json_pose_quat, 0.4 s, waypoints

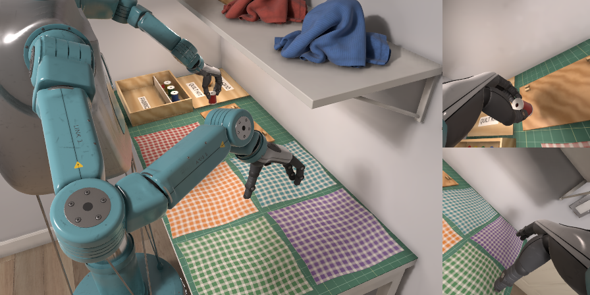R 383 -403 1030, 0 0 -100, 100 0 0, 96, tips 15 -12 123, 21 106 124, 4 106 125. L 512 245 918, 0 0 -100, -92 -40 0, 24, tips 16 -27 124, 21 -66 125, 4 -66 125. Base. Camera 53 -920 1587, 31 74 -59, 91 -41 -4
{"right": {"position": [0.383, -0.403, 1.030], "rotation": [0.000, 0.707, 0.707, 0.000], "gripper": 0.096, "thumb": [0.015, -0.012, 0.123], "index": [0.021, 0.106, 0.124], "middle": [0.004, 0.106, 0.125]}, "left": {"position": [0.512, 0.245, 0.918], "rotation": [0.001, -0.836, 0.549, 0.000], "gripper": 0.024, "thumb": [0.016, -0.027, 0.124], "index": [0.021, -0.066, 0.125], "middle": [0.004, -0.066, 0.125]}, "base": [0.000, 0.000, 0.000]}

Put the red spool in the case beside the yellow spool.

{"left": {"position": [0.475, 0.402, 0.917], "rotation": [-0.001, -0.888, 0.460, 0.001], "gripper": 0.009, "thumb": [0.016, -0.036, 0.122], "index": [0.021, -0.061, 0.124], "middle": [0.004, -0.062, 0.124]}}
